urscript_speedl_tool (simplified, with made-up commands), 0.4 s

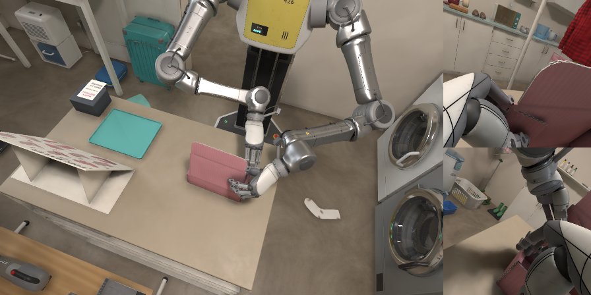R 165 827 496, -3 97 -26, -11 -26 -96, 104, tips 9 -10 133, 25 112 135, 6 113 135, -11 113 132. L 78 757 366, -77 57 29, 36 0 93, 3, tips 16 -37 132, 25 -54 134, 6 -57 135, -11 -61 130. Base. Camera 896, 4 84 55, 100 -5 0

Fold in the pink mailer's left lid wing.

right: speedl(in_tool([0.000, 0.000, 0.000, 0.00, 0.00, 0.00]), a=5)
right: rq_move(0)
right: set_thumb([0.000, 0.000, 0.000])
right: set_index([0.000, 0.000, 0.000])
right: set_middle([0.000, 0.000, 0.000])
right: set_ring([0.000, 0.000, 0.000])
left: speedl(in_tool([0.001, -0.004, -0.007, 0.00, 0.00, 0.00]), a=5)
left: rq_move(255)
left: set_thumb([0.005, 0.073, 0.030])
left: set_index([0.011, -0.045, 0.024])
left: set_middle([0.006, -0.032, 0.017])
left: set_ring([0.000, -0.001, 0.002])
set_base([0.000, 0.000, 0.000])
